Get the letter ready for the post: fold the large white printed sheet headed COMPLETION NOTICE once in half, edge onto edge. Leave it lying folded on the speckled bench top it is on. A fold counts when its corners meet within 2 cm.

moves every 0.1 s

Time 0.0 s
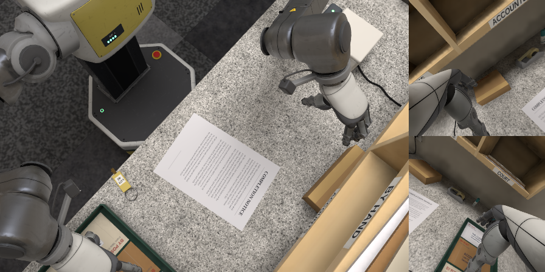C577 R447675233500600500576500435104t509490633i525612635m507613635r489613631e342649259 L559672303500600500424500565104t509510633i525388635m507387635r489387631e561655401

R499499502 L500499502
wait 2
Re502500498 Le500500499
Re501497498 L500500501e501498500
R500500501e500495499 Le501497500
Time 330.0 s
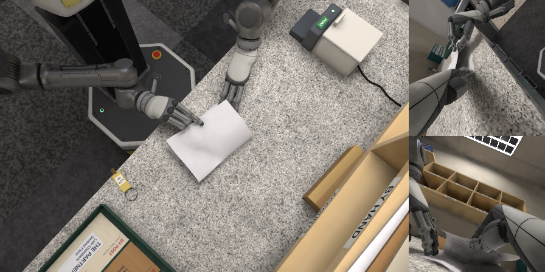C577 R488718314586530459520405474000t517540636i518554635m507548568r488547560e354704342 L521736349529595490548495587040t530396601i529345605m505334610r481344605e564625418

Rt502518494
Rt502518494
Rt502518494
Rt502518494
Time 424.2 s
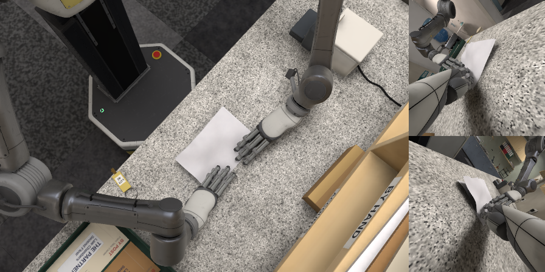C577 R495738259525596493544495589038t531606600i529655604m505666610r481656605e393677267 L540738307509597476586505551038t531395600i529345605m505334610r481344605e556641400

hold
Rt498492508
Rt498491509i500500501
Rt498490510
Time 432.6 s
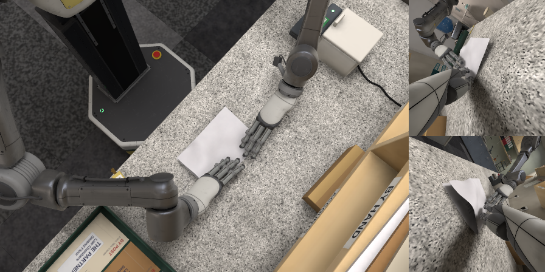C577 R500733265533593483553497585040t530605601i529655605m505666610r481656605e388681271 L543737313524591466576504565039t531394600i529345604m505334610r481344605e559643415

R500508500 Lt498506506
R500508500
R499507501 Lt499505506
R499505501 Lt498506508
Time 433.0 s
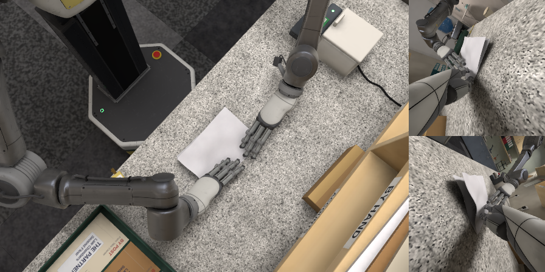C577 R500736265534593482553497585040t530605601i529655605m505666610r481656605e388682272 L543737313524591466576504565039t531395599i529345604m505334610r481344605e559643415

R499505501
R499504501 Lt498506507
R499505501 Lt499504505
hold
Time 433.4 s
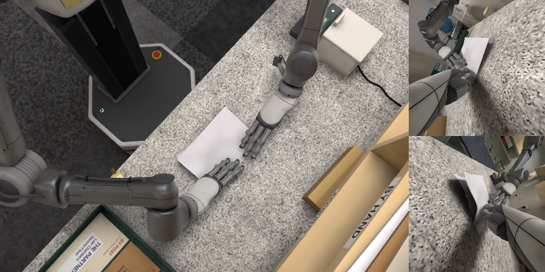C577 R500737265534592483553496585038t531606599i529656604m505666610r481656605e388682272 L543737313524591466576504565039t531395599i529345604m505334610r481344605e559643415

Ri500499500 Lt499503504
Rt499497503
Lt499504505
Rt499496505i500499501
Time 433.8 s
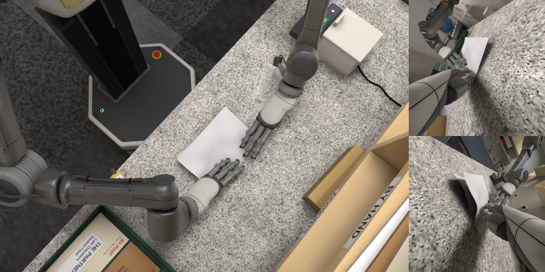C577 R500738265534593483553496585038t531607598i529655603m505666610r481656605e388683272 L543737313524591466576504565038t531394599i529345604m505334610r481344605e559643415

Lt499505505
hold
Rt499495506
Ri500499502 Lt499504505
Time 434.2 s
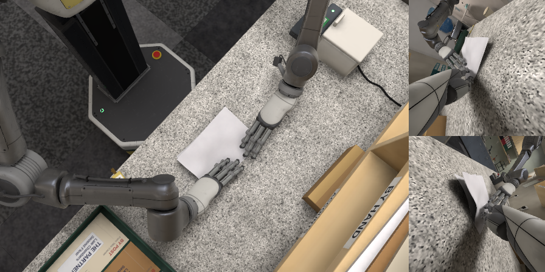C577 R500737265534593484553496585038t531607599i529655604m505666610r481656605e388683272 L543737313524591466576504565039t531395599i529345604m505334610r481344605e559643415

Lt499502504
Lt499502503i499500500
Rt498494507i501499501 Lt500501501
Lt499502502
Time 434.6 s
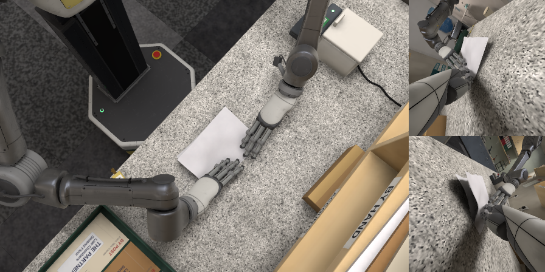C577 R500737265534593484553495585038t531606599i529655605m505666610r481656605e388683272 L543737313524591466576504565038t531394598i529345604m505334610r481344605e559643415

Rt498493507 Lt500500501
Rt498493508 Li501501501
Rt498493508i501500500 Lt500500501
Rt498494506 Lt500502501
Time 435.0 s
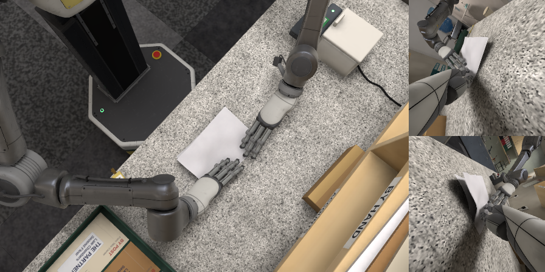C577 R500737265534593484553495585038t531606599i529654605m505666610r481656605e388683272 L543737313524591466576504565037t531392597i528345604m505334610r481344605e559643415

Rt498493508 Lt499504503
Lt499503504
Rt498494507 Lt500501502
Rt498493508
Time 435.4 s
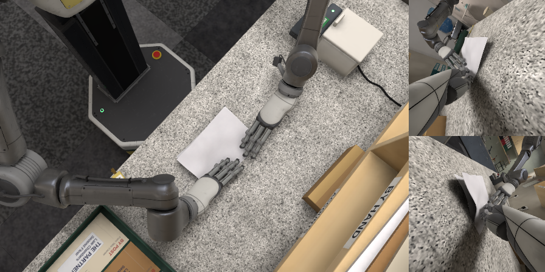C577 R500737265534593484553495585038t531606599i529655605m505666610r481656605e388683272 L543737313524591466576504565037t531393598i528345604m505334610r481344605e559643415

Rt498492509 Lt499503503
Rt498493508 Li502501502
Rt498492509 Lt499503504
Lt499502503
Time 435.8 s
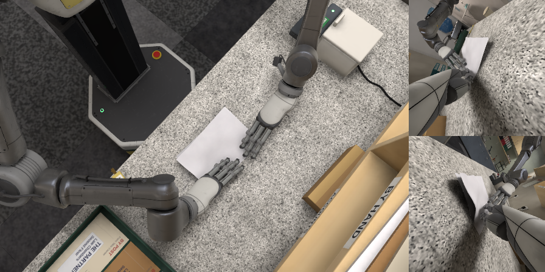C577 R500737265534593484553495585038t531606600i529655605m505666610r481656605e388683272 L543737313524591466576504565038t531393598i528344604m505334610r481344605e559643415

Li502501501
Rt498491509 Li502500499
Lt500502502i502500500
Li502502501
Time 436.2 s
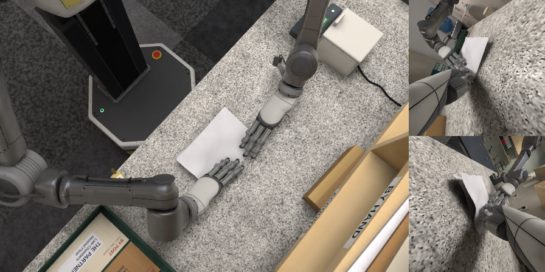C577 R500737265534593484553495585039t531605600i529655605m505666610r481656605e388683272 L543737314524591466576504565038t531393597i529344604m505334610r481344605e559643415

Rt497489512 Lt500501502
Rt497487514 Lt500501501i502503502
Rt497489513i500500499
R499503499t497488513 Lt500500499
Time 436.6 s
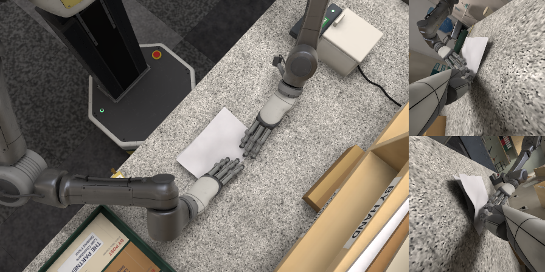C577 R500737266534593484553495585040t530604601i529654605m505666610r481656605e388683272 L543737313524591466576504565037t531393597i529345603m505334610r481344605e559643415

R499501499t497490510i500501500 L500500501t500500501i501502503
R499500498t498492508 L500498501t500500501
R499501498 L500497501
R499502499t498493507 L500495501i501502503
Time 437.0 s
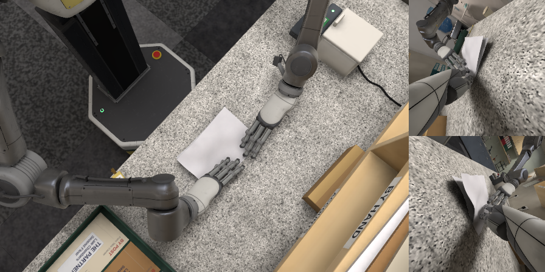C577 R500737265534593483553496585041t530604602i529655604m505666610r481656605e388682272 L543737314525591467576503565036t531393598i530346605m505334610r481344605e560642415

Rt498494506 L499494500t500501501
L499493500t499502503i500500501
L499493500i499499498
L500492501
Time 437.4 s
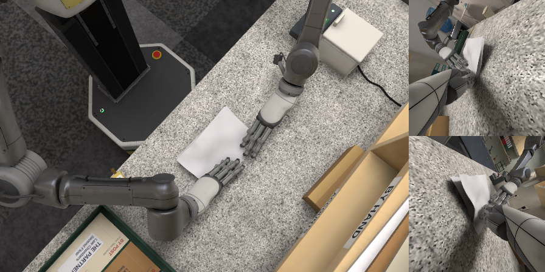C577 R500737265534593483553496585041t530603602i529655605m505666610r481656605e388682272 L543734314525591467576503565038t531395601i529347607m505334610r481344605e560639415

L500491500t500501501i499498497
Rt499495506 L500491500i500497496
L501491501500502500500i500497496
L503491502500503500500
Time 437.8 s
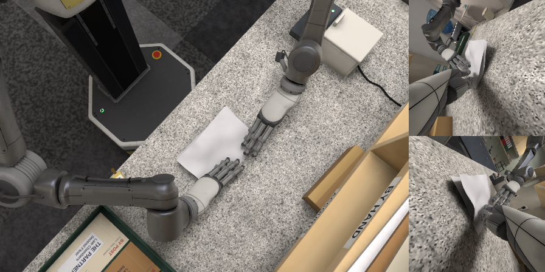C577 R500737265534593483553496585041t530603603i529655605m505666610r481656605e388682272 L543730314525591466577502563038t530396601i529348608m505334610r481344605e561636415

L507490501500504500500
L508492501500504500500
Rt499496504 L505495501
hold
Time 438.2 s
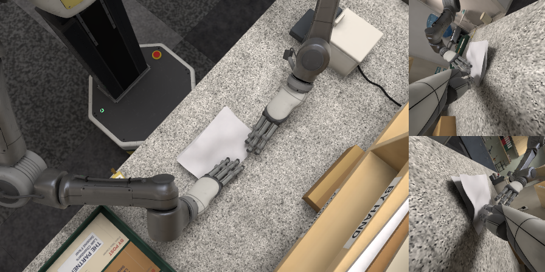C577 R500737265534593483553496585042t530603603i529655605m505666610r481656605e388682272 L546728314523591465580502560038t530396601i528348608m505334610r481344605e562634416

hold
Rt499496505
Rt499495506
R499500501t499496504
R499499501t499498503 L500499500
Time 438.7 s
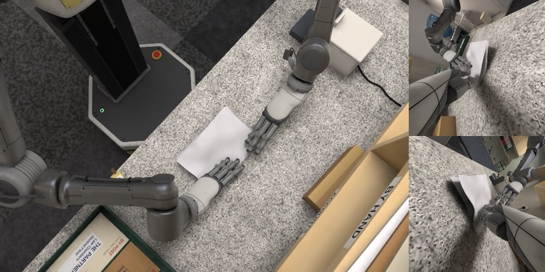C577 R500736265534593483553496585042t530603603i529655605m505666610r481656605e388682272 L546728314523591465580502560038t530396601i528348608m505334610r481344605e562634416

R499499500t499497503 L500498500
R499498500t499497504
R499496500 L499498501
R499495500t500499501
